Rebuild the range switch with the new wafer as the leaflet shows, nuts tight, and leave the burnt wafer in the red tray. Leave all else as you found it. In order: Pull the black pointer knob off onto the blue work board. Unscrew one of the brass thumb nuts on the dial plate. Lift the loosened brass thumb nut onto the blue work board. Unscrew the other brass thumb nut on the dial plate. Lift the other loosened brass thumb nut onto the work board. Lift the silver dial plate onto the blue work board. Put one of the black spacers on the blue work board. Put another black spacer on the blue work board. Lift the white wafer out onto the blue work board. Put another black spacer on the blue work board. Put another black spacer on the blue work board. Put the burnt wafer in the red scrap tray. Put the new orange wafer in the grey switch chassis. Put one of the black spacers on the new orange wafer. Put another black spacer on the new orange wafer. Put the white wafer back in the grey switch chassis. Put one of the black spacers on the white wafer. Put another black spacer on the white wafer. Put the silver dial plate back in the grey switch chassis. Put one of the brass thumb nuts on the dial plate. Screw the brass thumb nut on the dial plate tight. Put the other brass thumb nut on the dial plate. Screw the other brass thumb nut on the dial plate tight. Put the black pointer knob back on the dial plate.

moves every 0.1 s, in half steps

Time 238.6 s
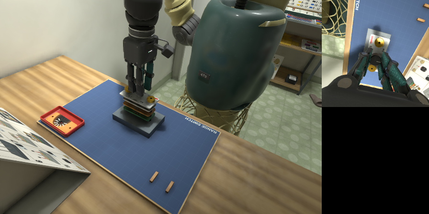C540 R491582372499600500445500416026e474475481

hold
R500502500500498500500
R498504499
R500508500
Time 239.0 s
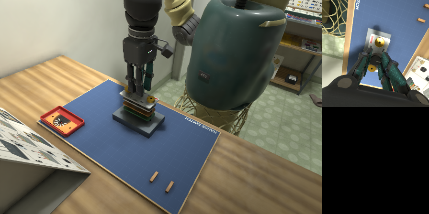C540 R490583372499600500446500416026e474475480

R500512500
R500516500
R500516500
R500520500
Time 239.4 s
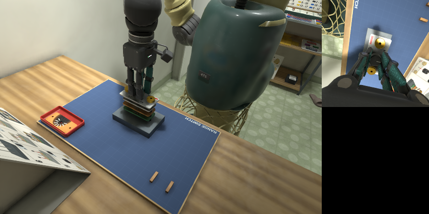C540 R491586372500600500446500416026e473475479

R500518500
R500512500
hold
hold
R499488502e496502505
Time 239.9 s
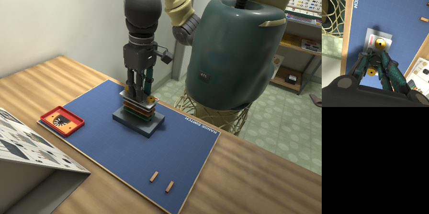C540 R491587372499600500446500416026e474475479

R499468502e498498514
R499466502
hold
hold
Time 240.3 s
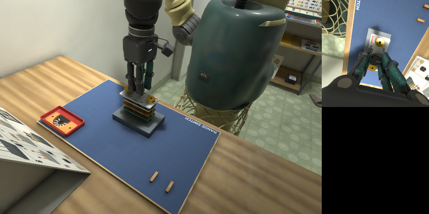C540 R490582373499600500446500416026e474475481

hold
R502500501
R502502499
R501508498
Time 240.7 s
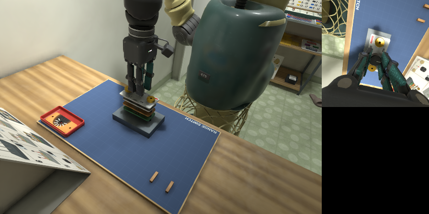C540 R491582373499600500446500416026e474475481

R500512500
R502516501
R502518501
R500520500
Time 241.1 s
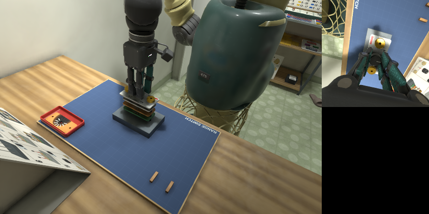C540 R491585372499600500446500416026e474475479

R500518500
R500514500
hold
hold
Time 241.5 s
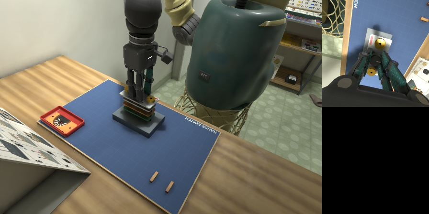C540 R491587372499600500446500416026e474475479

R500504500e494506498
R500498500
R500496500
hold
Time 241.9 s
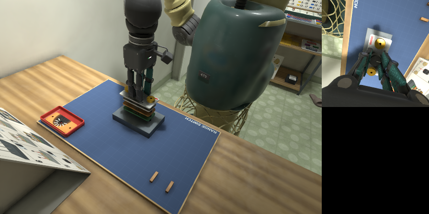C540 R491587372499600500446500416026e473476479

hold
R500498500
R500500500502498501516
hold
R500500500500500500500
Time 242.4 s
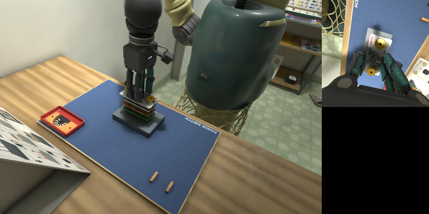C540 R491587372499600501447500415042e473475478

hold
R502494501
R502468501
R500440500e505492525
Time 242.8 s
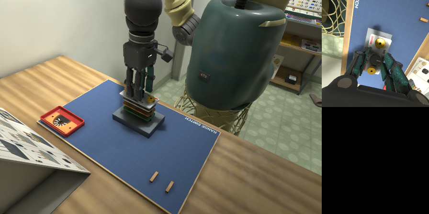C540 R491586372499600500446500416042e474475480

R502420501e506490529
R500414500500500500528e510488530
R500420500e512488524
R502438501e510490515
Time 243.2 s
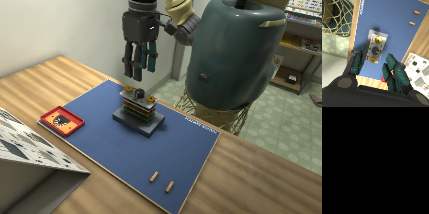C540 R491566373499600500446499416063e476472486

R500466500
hold
R501500498
R501500498
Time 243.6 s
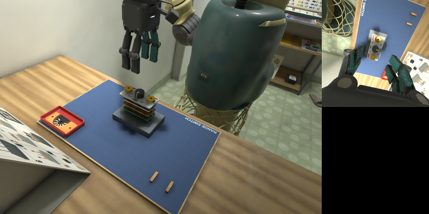C540 R491562373499600500446500416070e477471488

hold
hold
hold
hold
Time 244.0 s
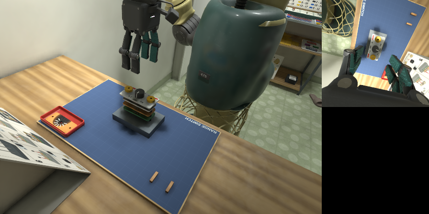C540 R491562372499600500446500416070e477471487

hold
hold
hold
hold
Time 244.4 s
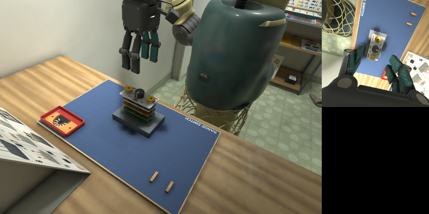C540 R491562372499600500446500416070e477471487

done
